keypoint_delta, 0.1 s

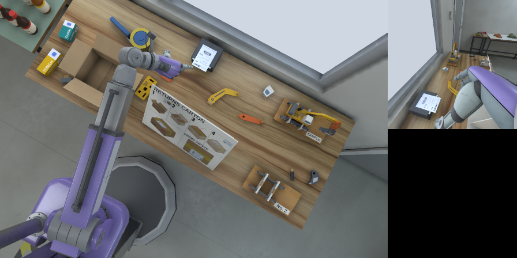R -50 1099 387, 27 83 49, 83 5 -55, 64, tips 15 -10 122, 16 103 119, 6 37 87, -9 31 79, -18 32 70. Base. Camera 1416, 1 99 10, 100 -1 0

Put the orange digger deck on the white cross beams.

R501500500496500502503500497t500500500i500500500m500500500r500500499l500500500 B509539500
